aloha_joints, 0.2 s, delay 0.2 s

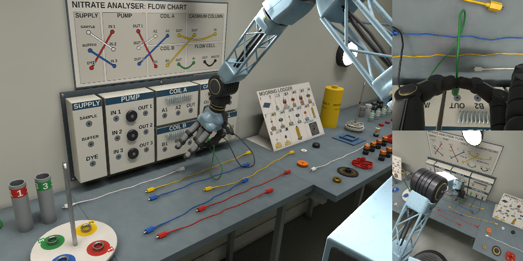R joints 17 46 8 96 -10 23 -86, 833 -151 122, 28 -3 -96, 14 99 0, 0, tips 0 -14 159, 30 115 165, 0 7 161, -30 117 163. Torso joints 521. Base. Camera 13 701 652, 67 -65 -37, -68 -73 3
[0.295, 0.801, 0.132, 1.667, -0.177, 0.401, -1.493, 0.00, 0.000, -0.014, 0.159, 0.030, 0.115, 0.165, 0.000, 0.007, 0.161, -0.030, 0.117, 0.163, 0.521, 0.000, 0.000, 0.000]

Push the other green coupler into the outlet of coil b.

[0.308, 0.907, 0.162, 1.533, -0.207, 0.411, -1.550, 0.00, 0.000, -0.008, 0.156, 0.030, 0.120, 0.161, 0.000, -0.002, 0.156, -0.030, 0.117, 0.163, 0.521, 0.000, 0.000, 0.000]
